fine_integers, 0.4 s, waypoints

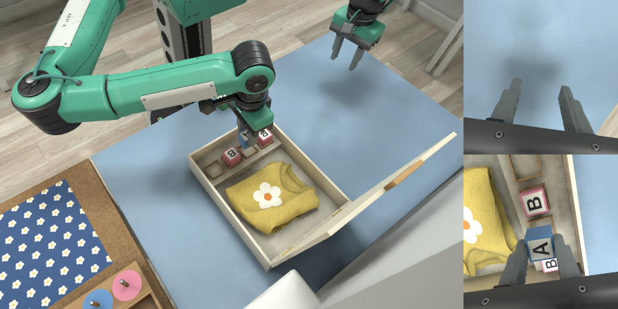R 547 -190 866, 0 0 -100, -100 4 0, 31. L 512 142 902, 0 0 -100, -98 -18 0, 46. Camera 882 -466 1474, -43 30 -85, 56 83 1
54740,-19006,86590,-21693,22687,66,3110,51220,14216,90169,-24123,20125,-75,4606

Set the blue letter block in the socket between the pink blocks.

54495,-18571,83504,-22377,22026,83,2658,51219,14223,90166,-24121,20127,-77,4606
